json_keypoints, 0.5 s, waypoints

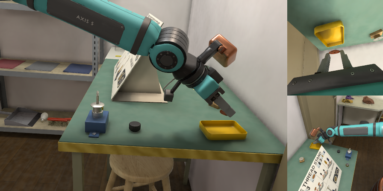R 1035 21 77, 74 14 -66, -19 98 0, 33. Camera 832 -602 335, -2 93 -36, 100 5 7
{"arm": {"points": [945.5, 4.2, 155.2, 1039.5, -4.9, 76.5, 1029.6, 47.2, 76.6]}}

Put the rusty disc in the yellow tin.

{"arm": {"points": [944.4, 5.6, 137.6, 1035.3, 11.3, 58.8, 1031.8, 31.2, 58.8]}}
